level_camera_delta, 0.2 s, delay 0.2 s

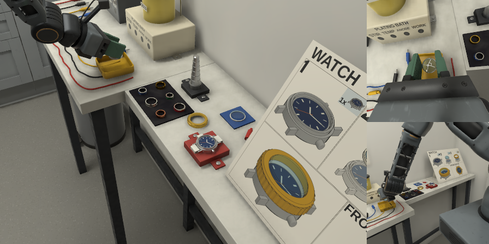R -172 509 860, 71 57 42, 51 0 -86, 32. Camera 578, 1 67 75, 100 -1 0

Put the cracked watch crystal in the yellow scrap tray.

R495504507500497500495
